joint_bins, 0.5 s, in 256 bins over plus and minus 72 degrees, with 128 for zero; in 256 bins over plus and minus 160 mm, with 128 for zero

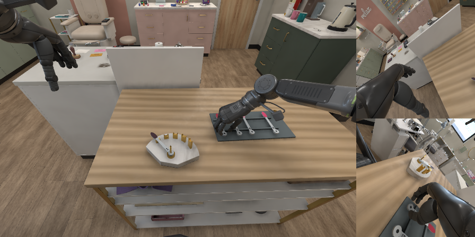R joints 102 56 -115 86 135 -58 -85, 481 -259 44, 9 1 -100, -10 100 0, 25, tips 15 27 125, 24 68 126, 6 67 125, -10 40 66, -22 39 60. L joints 108 51 -70 102 -103 95 -132, 499 238 320, 0 0 -100, -100 0 0, 96, tips 15 12 123, 21 -106 124, 4 -106 125, -13 -107 122, -28 -104 102. Torso joints 284. Camera 99 -11 518, 71 -10 -70, -13 -99 1

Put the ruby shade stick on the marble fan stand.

124 128 129 127 127 130 126 67 128 128 128 128 128 128 128 128 128 128 128 128 128 128 128 128 128 128 128 128 128 128 255 128 128 128 128 128 128 128 128 128 128 128 128 128 128 128 128
